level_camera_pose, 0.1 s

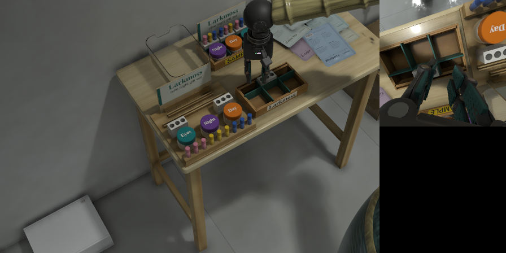R 120 1232 1063, 0 100 0, -100 0 5, 31. Camera 1324, -5 81 58, 100 6 0
R530808516500600500400500505031

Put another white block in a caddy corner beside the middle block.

R527807514500600500402500521031
